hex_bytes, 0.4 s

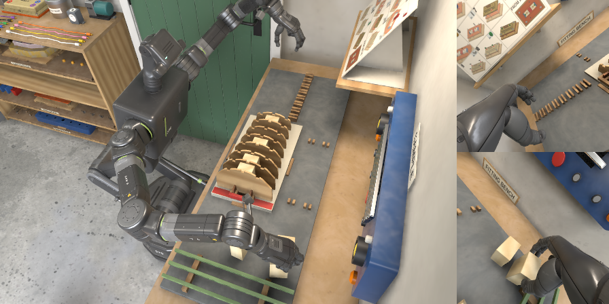R 70 965 417, 0 100 0, 100 0 -8, 55, tips 15 13 124, 23 82 125, 6 83 125, -10 40 66, -21 39 59. L 174 828 1243, 0 100 4, -93 -2 37, 62, tips 15 -8 124, 24 -85 126, 7 -85 126, -10 -40 66, -21 -39 59. Base. Camera 1071, -6 76 65, 100 8 0

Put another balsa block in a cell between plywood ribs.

8008008008008008007E18017F880180D7DF7FF80D7E780180080080080080080080080080080080080059C800800800800800800800800800800800800800800800800800800
